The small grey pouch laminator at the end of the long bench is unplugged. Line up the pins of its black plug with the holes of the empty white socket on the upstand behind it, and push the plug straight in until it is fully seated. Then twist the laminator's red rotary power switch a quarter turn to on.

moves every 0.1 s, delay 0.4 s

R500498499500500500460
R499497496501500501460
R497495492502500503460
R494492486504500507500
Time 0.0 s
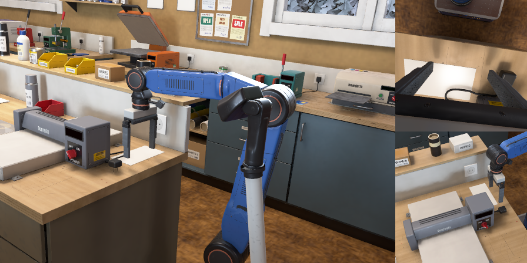C518 R449633596500600500442500418128

R490491481506501510500
R487490476508501512467
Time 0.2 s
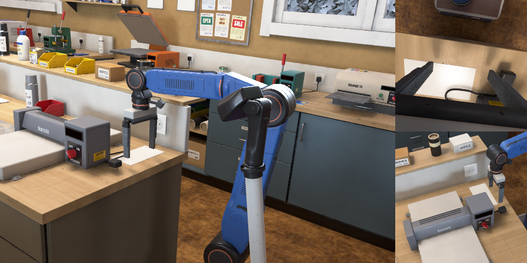C518 R449633596500600500442500418128

R485491473509501513500
R485492471509501515500
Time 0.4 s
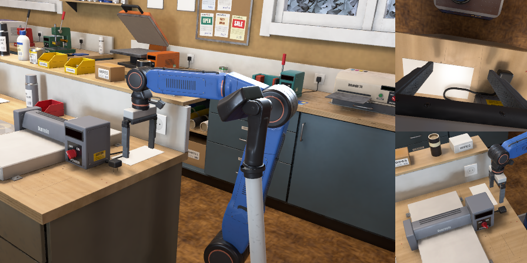C518 R448632594497600502442500418113

R485493471509501515500
R486493472509500514500
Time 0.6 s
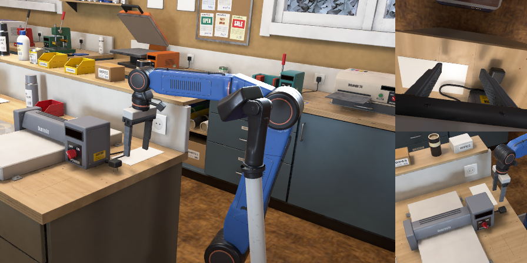C518 R445631590490599507442500419082

R486495475508500512500
R490496480506500510500
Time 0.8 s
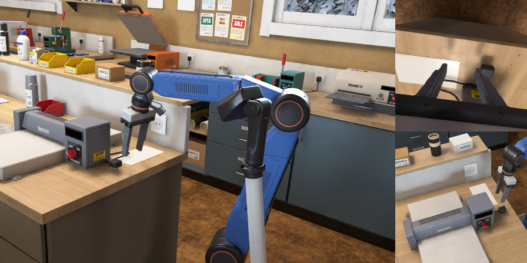C518 R442629584481597515441501419064

R493496486503500508500
R496497491501500505500
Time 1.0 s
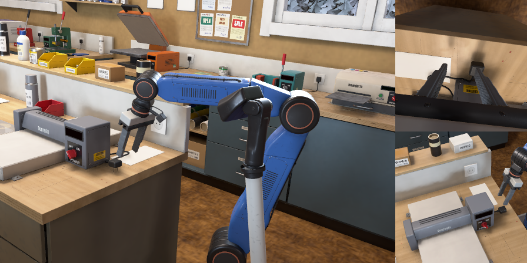C518 R438628578471593522440500420064

hold
hold
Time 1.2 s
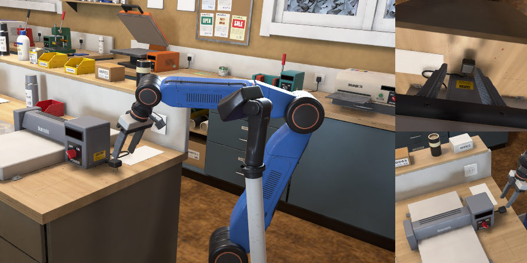C518 R435627573464589528440501420064

hold
hold
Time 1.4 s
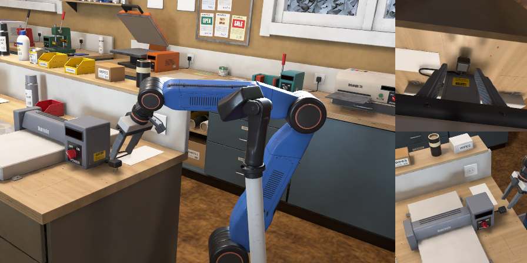C518 R434627571459586530440499420064

R501498499
R501497498501500500500
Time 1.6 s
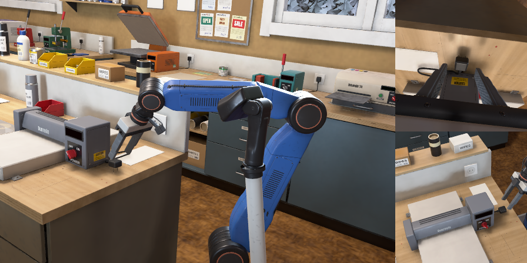C518 R434627570459586530440499420064

hold
hold
R500500500500500500492
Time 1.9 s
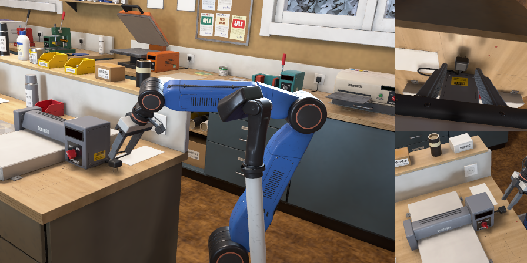C518 R434627570459586529440499420064

R497505502501500500500
R493511504
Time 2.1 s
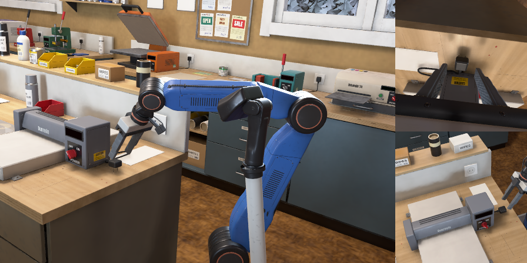C518 R434626570459586530440499420064

R490517505502501501500
R489520506
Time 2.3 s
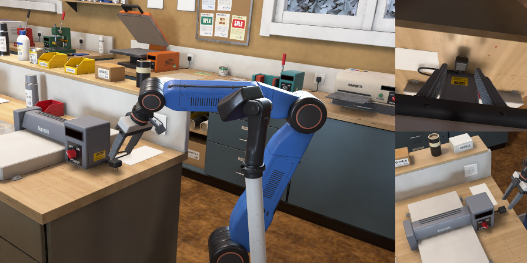C518 R434626570459586530440499420064

R490517505
R493513504501500501500
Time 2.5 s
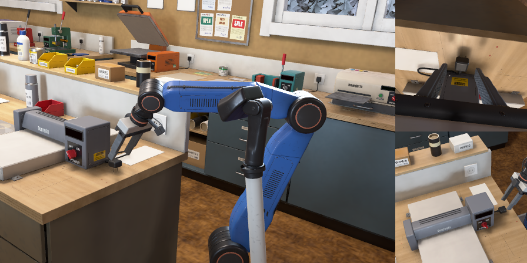C518 R433628571459586531440500420064

R496506502
hold
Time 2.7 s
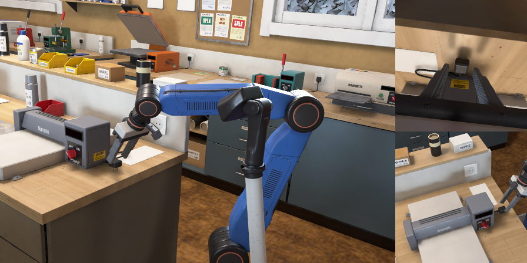C518 R431633572458585532439500420056

hold
R501498499500500500460
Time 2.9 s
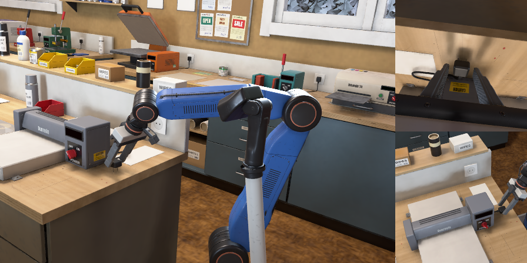C518 R429636574458585532439500421056

R501498499500500500460
R501498499500500500460
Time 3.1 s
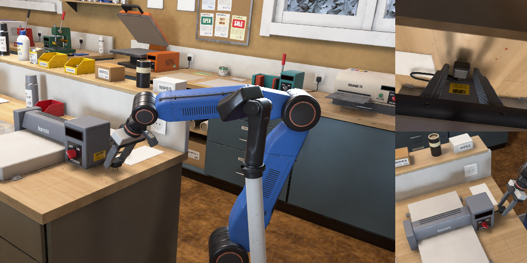C518 R428638574458584533439500420056

hold
R500499499500500500465
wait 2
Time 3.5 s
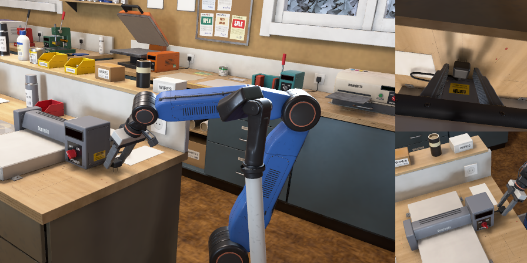C518 R428638574458585533439500420056

hold
hold
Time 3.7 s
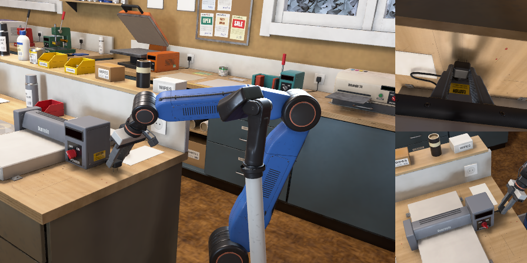C518 R428638574458585533439500420035

hold
R501493500500498498500
R502487501501496495500
R503481504502494492500
R504477507502492489500
R506477510502491487500
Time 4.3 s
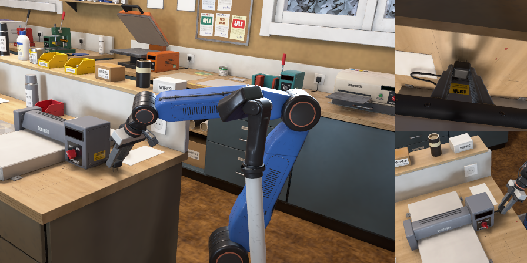C518 R428637574458585532440501420035

R506481513503490486500
R507487516504489486500
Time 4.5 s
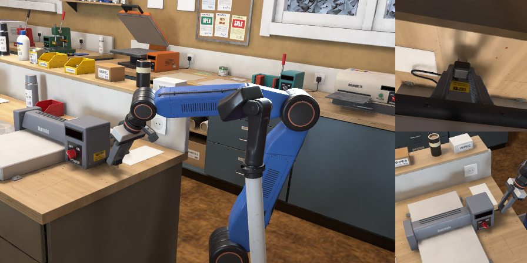C518 R429635575461586531443504418035

R507492517503489486500
R507495518503489485500
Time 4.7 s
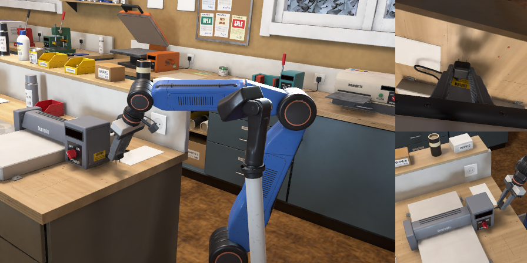C518 R430630577466589530449509415035

R507496519504489485500
R507497519504490485500
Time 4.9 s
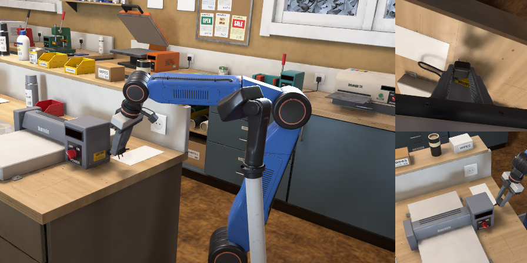C518 R431626580473592529457516411035

R508497519503490486500
R507497519503489486500
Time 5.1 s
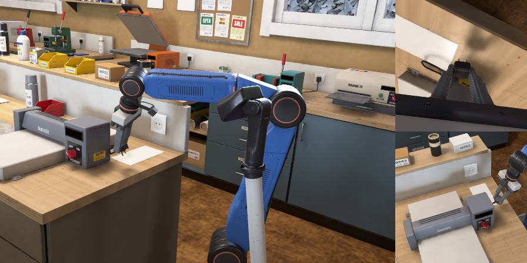C518 R432625584481594528467521408035

R507496519504489485500
R507496518504489485500
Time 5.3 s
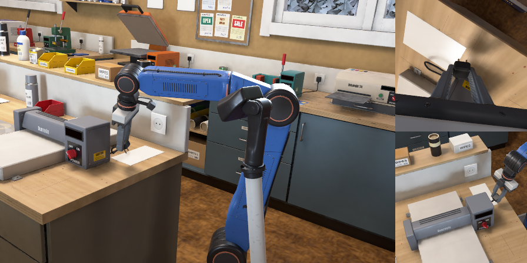C518 R434625588489595529477526406035

R507496518503490486500
R507496519503490486500
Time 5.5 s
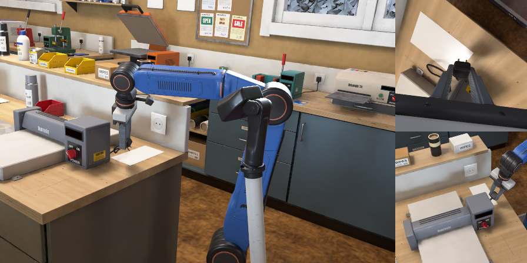C518 R436625592496595530488529405035

R507496519504489485500
R507496519504489485500
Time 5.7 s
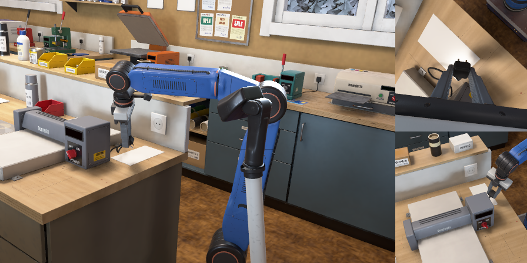C518 R437624596504595532499532405035

R507495519503489486500
R506495519503489486500
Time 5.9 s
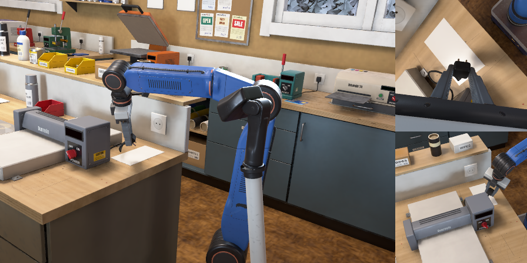C518 R439624600511594533510532406035

R506495520504489486500
R506495520504489485500
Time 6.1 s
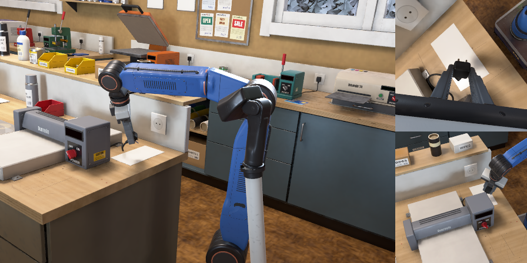C518 R440623605519591537521533408035

R506495520503489485500
R507494521503489486500
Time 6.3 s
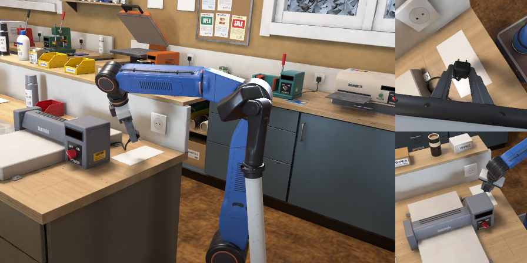C518 R442623609525588540532531411035

R507495522504489486500
R507495522504489486500
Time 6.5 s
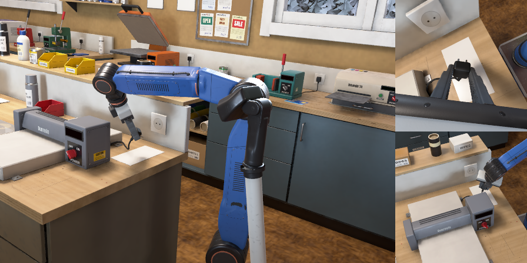C518 R443622613531584544543529414035

R508496522503489486500
R510497523503489486500
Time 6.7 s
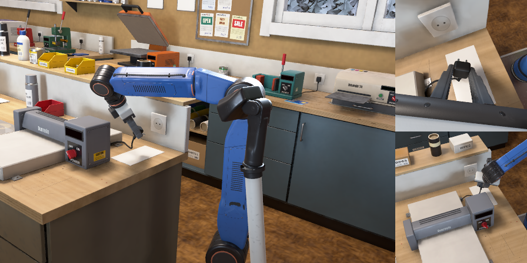C518 R444622618536580548553525419035

R511498524504489486500
R511498523503490487500
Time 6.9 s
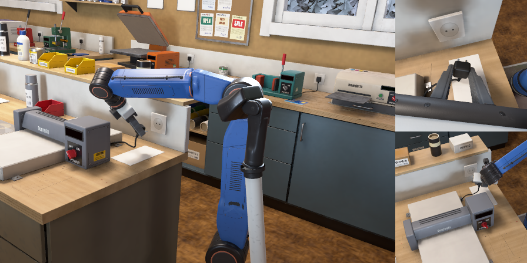C518 R446621623540575552562520424035

R511498521503491488500
R509498516502493491500
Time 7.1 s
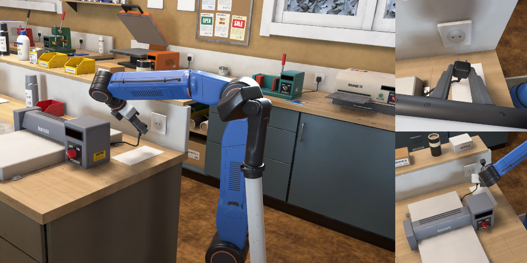C518 R448621628543570557569514429035

R506499510502496494500
R503498504
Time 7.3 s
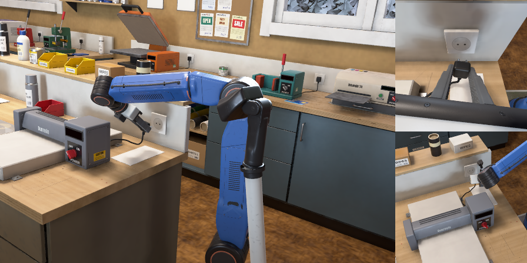C518 R450621633546564562576508436035

R501498501501499499500
hold
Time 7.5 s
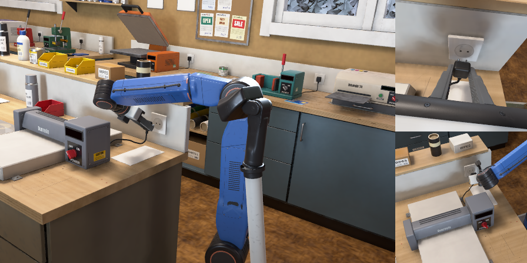C518 R452621637547559566580502440035

hold
R504499500
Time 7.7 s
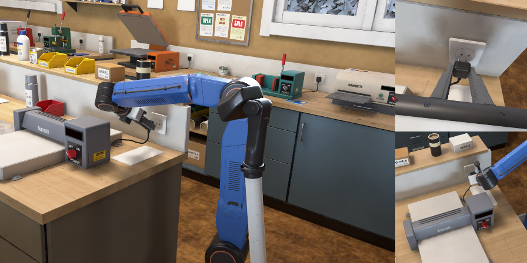C518 R453621639547557567582500442035

R508501501499500500500
R509500503
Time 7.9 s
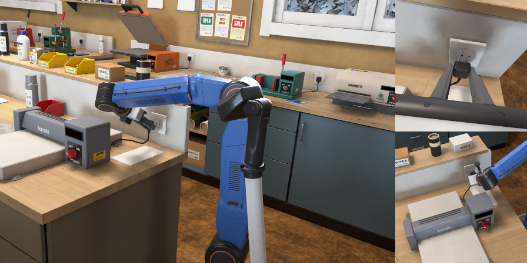C518 R453621640547557568582500443035

R508499505
R507499507
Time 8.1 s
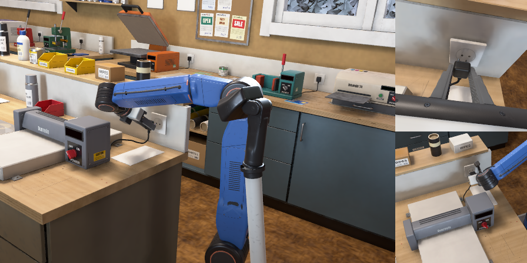C518 R453621640547557568582500443035

R507499508
R507498508
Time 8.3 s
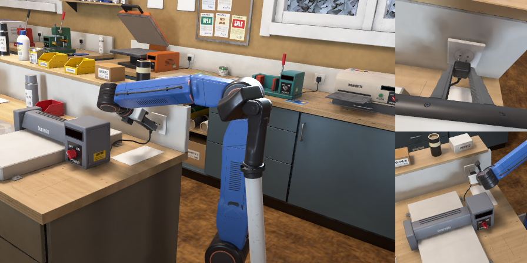C518 R455621640547557567582499443035

R507498508
R508498510501501500500
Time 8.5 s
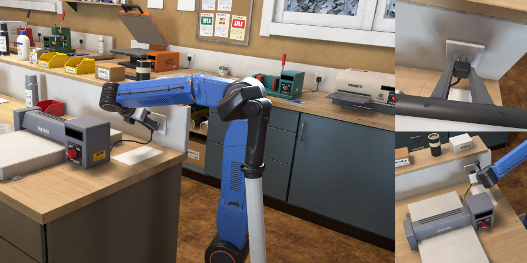C518 R457622641547558567582499443035

R509498511
R509498511502500499500
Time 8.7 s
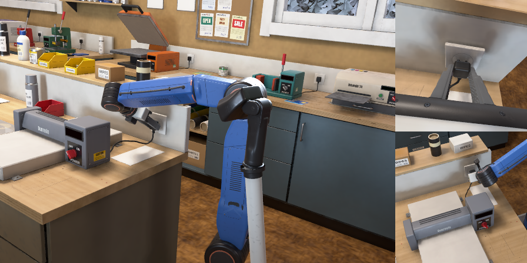C518 R458622643547558567582499443035

R510498513
R510498513
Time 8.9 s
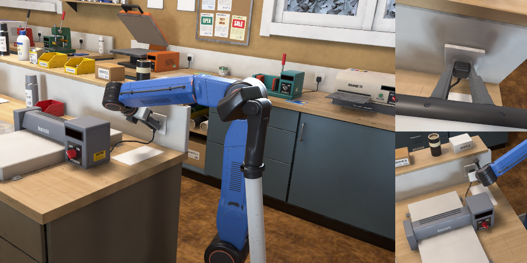C518 R459622644547558567582499443035

hold
hold
